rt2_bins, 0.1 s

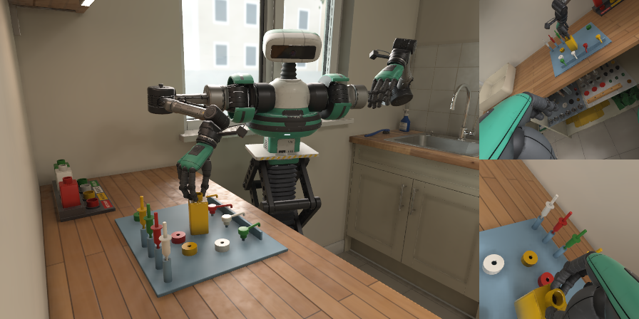R 465 -425 118, 0 0 -100, 65 -76 0, 21, tips 15 29 124, 23 65 125, 6 65 125, -9 40 66, -21 39 59. L 298 236 337, 0 0 -100, -46 89 0, 96, tips 15 12 123, 21 -106 124, 4 -106 125, -13 -107 122, -28 -104 102. Base. Camera 1295 -510 438, -94 23 -26, 24 97 0

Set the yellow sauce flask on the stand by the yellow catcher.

0 122 130 136 128 128 128 246 129 133 126 127 125 127 129 125 127 128 128 128 128 128 128 128 128 128 128 128 128 0 128 128 128 128 128 128 128 128 128 128 128 128 128 128 128 128 128 128
